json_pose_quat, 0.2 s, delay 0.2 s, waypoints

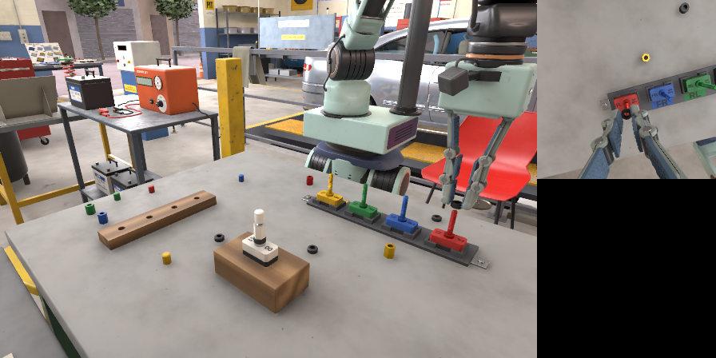R 392 413 984, 0 -1 -100, 0 -100 1, 15. Base. Camera 917 512 1201, -67 -63 -39, -68 73 -1
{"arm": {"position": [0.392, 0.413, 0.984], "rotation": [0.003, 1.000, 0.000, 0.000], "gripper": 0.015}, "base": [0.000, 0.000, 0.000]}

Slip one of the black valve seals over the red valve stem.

{"arm": {"position": [0.394, 0.411, 0.972], "rotation": [0.000, 1.000, -0.004, -0.001], "gripper": 0.000}}
